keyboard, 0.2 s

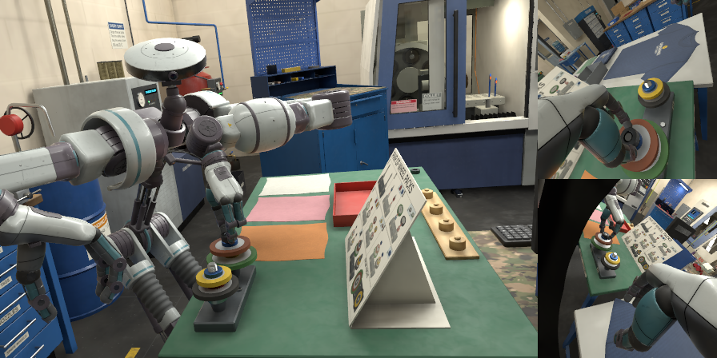R -328 320 581, 0 100 -1, 80 1 60, 58, tips 21 18 154, 30 97 155, 6 97 155. L -142 405 981, 0 100 0, -53 0 85, 18, tips 19 -30 154, 28 -81 155, 9 -55 87. Base. Camera 546, -3 28 96, 99 11 0

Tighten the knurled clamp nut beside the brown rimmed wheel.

L> x18 thumb -3 -3 1 index 4 2 0
